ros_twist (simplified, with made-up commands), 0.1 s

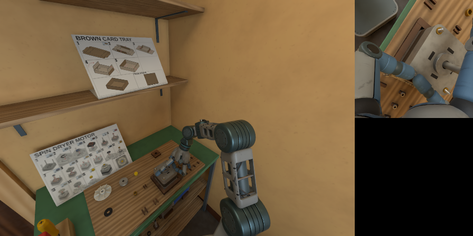R 471 -37 98, -8 39 -92, 98 21 0, 3, tips 0 -11 127, 118 0 143, 0 11 127, -118 0 143. Base. Camera 23 128 731, 80 -33 -50, -38 -93 0

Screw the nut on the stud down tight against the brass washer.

twist: {linear: {x: 0.012, y: -0.001, z: 0.008}, angular: {x: -0.02, y: 0.05, z: -2.22}}
gripper: {position: 0.000}
thumb: {thumb_x: 0.000, thumb_y: 0.000, thumb_z: 0.000}
index: {index_x: -0.020, index_y: 0.000, index_z: 0.016}
middle: {middle_x: 0.000, middle_y: 0.000, middle_z: 0.000}
ring: {ring_x: 0.022, ring_y: 0.000, ring_z: 0.019}
cmd_vel: {linear: {x: 0.000, y: 0.000}, angular: {z: 0.00}}
